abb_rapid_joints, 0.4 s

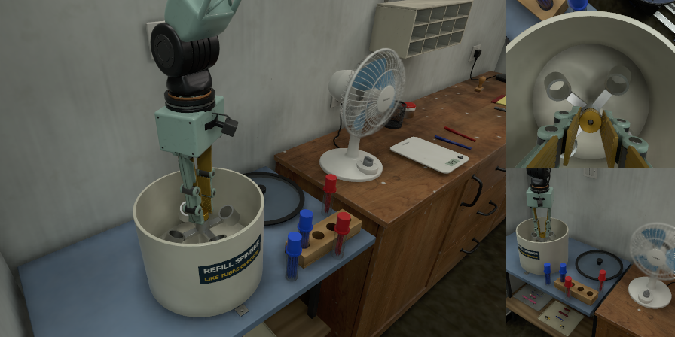R joints -10 42 102 0 36 160, 801 139 192, 1 0 -100, -51 86 0, 31. Torso joints 163. Camera 263 418 658, 67 -53 -52, -62 -79 0
MoveAbsJ [-10.3,42.0,102.0,-0.1,35.7,159.6], vmax, fine, tool0;
g_MoveTo 31.0;
Set_torso [163.4];

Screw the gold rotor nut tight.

MoveAbsJ [-10.4,42.0,102.1,-0.2,35.6,168.3], vmax, fine, tool0;
g_MoveTo 46.0;
